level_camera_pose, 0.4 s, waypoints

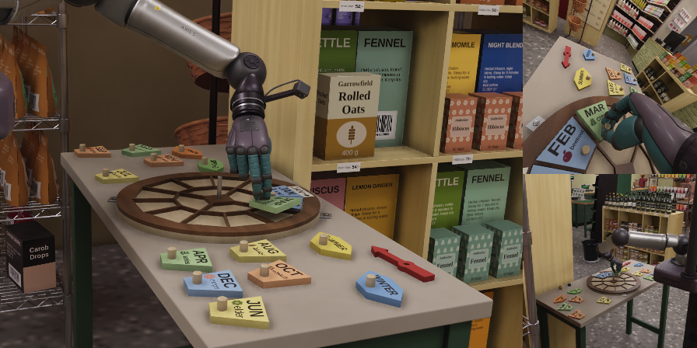R 19 382 1300, 12 99 -9, -2 -9 -100, 5, tips 15 34 124, 24 54 126, 6 54 125, -10 43 56, -22 42 51. Base. Camera 437, 1 26 97, 100 -5 0
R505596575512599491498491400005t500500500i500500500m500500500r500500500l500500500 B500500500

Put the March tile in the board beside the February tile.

R505598575513599490498490401000t501511497i499494498m500495498r500499500l501500501
